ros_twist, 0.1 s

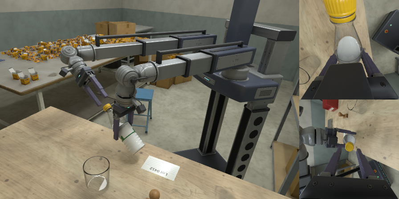R 742 260 187, -47 68 -57, 43 -39 -82, 45. L 675 358 84, 4 -7 -100, -83 -56 0, 60. Camera 802 1005 568, -30 -84 -45, -95 30 6

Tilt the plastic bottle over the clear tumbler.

right_twist: {linear: {x: -0.032, y: 0.045, z: -0.018}, angular: {x: -0.11, y: -0.07, z: 0.00}}
right_gripper: {position: 0.045}
left_twist: {linear: {x: 0.001, y: -0.001, z: 0.005}, angular: {x: -0.09, y: -0.06, z: 0.00}}
left_gripper: {position: 0.052}
